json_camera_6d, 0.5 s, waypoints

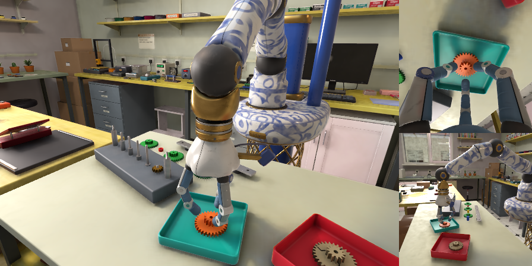R 21 142 433, -1 93 36, -60 28 -75, 36, tips 0 -26 147, 23 13 146, -23 13 146. Camera 327, 1 -93 -36
{"arm": {"position": [0.021, 0.142, 0.433], "rotation": [0.797, 0.228, -0.559, -0.604, 0.282, -0.746], "gripper": 0.036, "thumb": [0.000, -0.026, 0.147], "index": [0.023, 0.013, 0.146], "middle": [-0.023, 0.013, 0.146]}}

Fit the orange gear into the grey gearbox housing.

{"arm": {"position": [0.021, 0.156, 0.437], "rotation": [0.813, 0.212, -0.543, -0.583, 0.285, -0.761], "gripper": 0.036, "thumb": [0.000, -0.025, 0.147], "index": [0.022, 0.012, 0.146], "middle": [-0.022, 0.013, 0.146]}}
